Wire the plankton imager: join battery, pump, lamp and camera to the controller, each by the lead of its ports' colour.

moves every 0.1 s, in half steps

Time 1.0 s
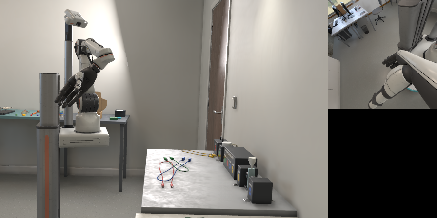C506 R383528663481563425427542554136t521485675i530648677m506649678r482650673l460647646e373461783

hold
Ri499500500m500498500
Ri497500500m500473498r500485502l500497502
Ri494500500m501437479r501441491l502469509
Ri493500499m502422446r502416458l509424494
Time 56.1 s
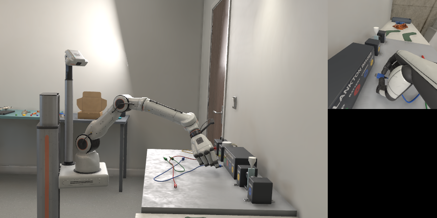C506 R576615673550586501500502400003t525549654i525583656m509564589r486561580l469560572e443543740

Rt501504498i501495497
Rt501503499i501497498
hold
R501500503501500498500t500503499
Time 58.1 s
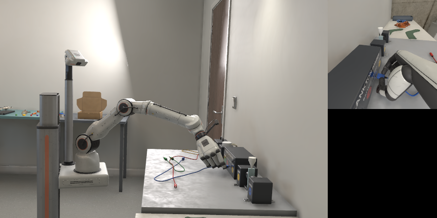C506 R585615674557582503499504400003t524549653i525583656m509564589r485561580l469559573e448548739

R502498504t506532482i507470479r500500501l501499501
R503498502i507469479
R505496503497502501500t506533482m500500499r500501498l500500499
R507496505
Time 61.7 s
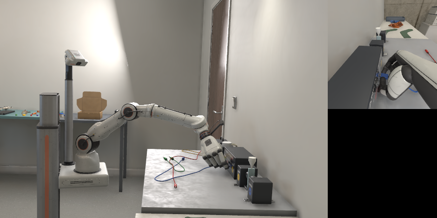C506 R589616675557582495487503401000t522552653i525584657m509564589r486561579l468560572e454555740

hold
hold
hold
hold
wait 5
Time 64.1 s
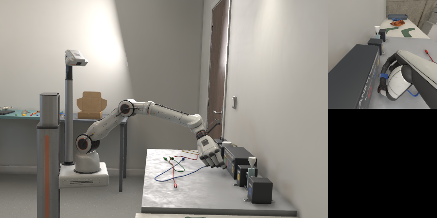C506 R584616675555583501492507401002t521551653i527583657m509565586r486562577l468560570e450550740

R475492495508488506500t503506497i499494497m500500498r499501498l500501499
R479494498507490505500i501492497m500499501r500500501l501500501
R488494499i501494497m500499503
Rt501505498i500495498l501499502
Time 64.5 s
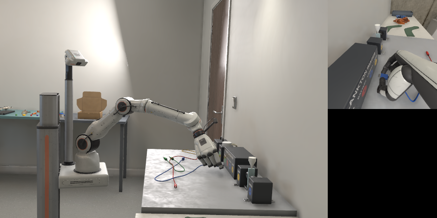C506 R581615675553584507498510401003t522550653i526584658m509565587r486562578l468561571e447547738

Ri500495498m500500502r500500501
hold
R494496501t501504499
R480496501498498499500
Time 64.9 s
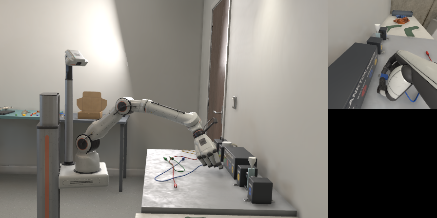C506 R580615675553584507498510401003t522550653i525584658m509565588r486562579l468560572e446546738

R465496498494494498500
R447504495491492499500t501505498i501494497r500499500
R439516497488494499500t501506497i501493496m500499501
R452528499491496499500t501507497i502492496
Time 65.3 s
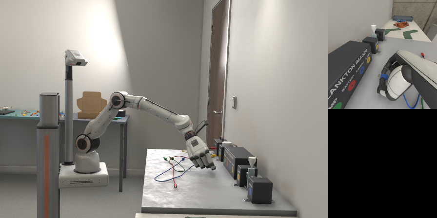C506 R569617674554584504503503400003t522550653i525584658m509564589r486561579l468560572e438538740

R477532501t501508497i502491496
R493528500499498502500t501509496i502490495
R497514501t501508497i501492496
R497504501t501505499i500495498m500501499
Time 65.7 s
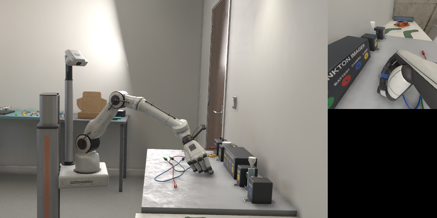C506 R568623674554584504504502400002t522550653i525583658m509564589r486561579l468560572e437538740

Rt502504499i501495498
R497498501
hold
Rt501503499i501496498
Rt500501499i500499499
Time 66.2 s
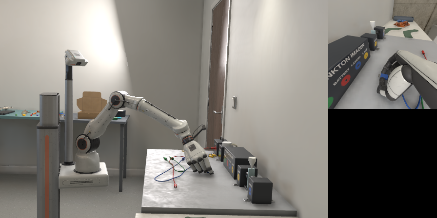C506 R568623674553584504504502400003t523549653i526584658m509565588r486561579l468560572e437538740

Rt500499500i500501500
Rt500499500
Rt500498500i500502500
Rt500497500i500502500
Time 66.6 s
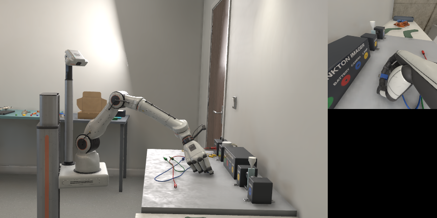C506 R568623674553584504504502400006t522548654i526586658m509565588r486561579l468560572e437538740

Rt500494500i499507499m500499503r500499502l500499502
Rt501494501m500498509l502496504
Rt501497501i499504499m500497510r500497509l501498506
Rt502499501m500498511r500498506l501498508
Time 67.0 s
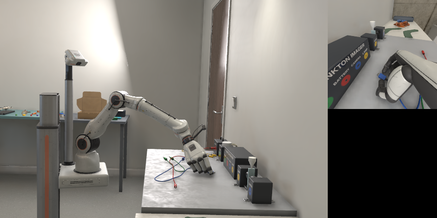C506 R568623674553584504504502400014t523542654i525592657m509562596r486559583l469557575e437538740

R497496501i500499499m499500508r500496506l501499507
R497488501m499500506r500498505l501499506
R496480502l501499503
R487472505m500500502r500500503l501500502
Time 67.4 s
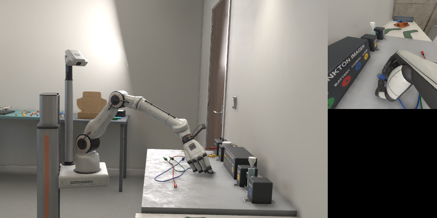C506 R568621674553584504504502400013t524542655i525592656m508561604r486556591l470556583e436537740

R477470509r500501502
R473476511r500501502
R474486509r500501502
R484494506
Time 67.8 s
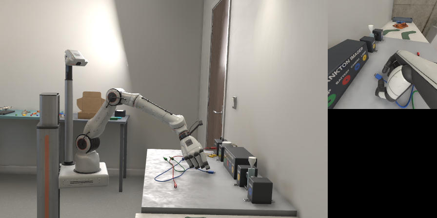C506 R563617676554584504504502400013t524542655i525592656m509561605r486557593l470556584e431533742

hold
hold
hold
R497498501500502500500
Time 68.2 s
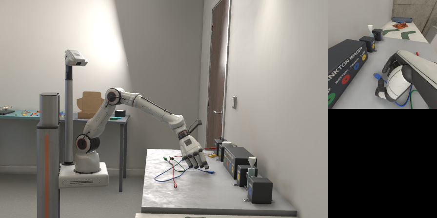C506 R562617676553584504504502400013t524542655i525592656m509561605r486557593l470556584e431533742

R502500501500508500500
R504504501500514500500
R507506500498516499500
R508504498498516499500
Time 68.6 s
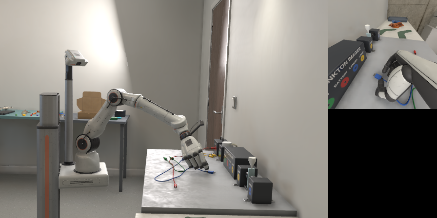C506 R563618675554584499495502400013t524542655i525592656m509561605r486557593l470556584e433535743

R507504500497516501500
R506504499497518501500
R506504499498518499500
R507504500498516499500
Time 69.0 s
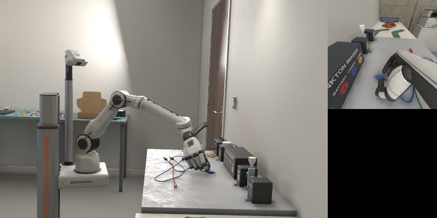C506 R565619675553584491483501402013t524542655i525592656m509561605r486557593l470556584e438538743

R504506501499512502500
R503508499500508500500
R500510500
R499510502500502500500
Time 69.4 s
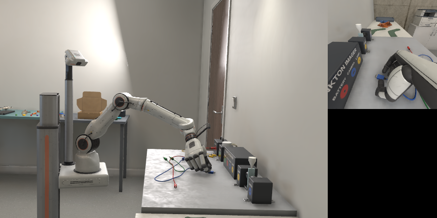C506 R566621674552584488476500403013t524542655i525592656m509561605r486557593l470556584e441540743

R499508502
R499508502
R497508501
R497510501
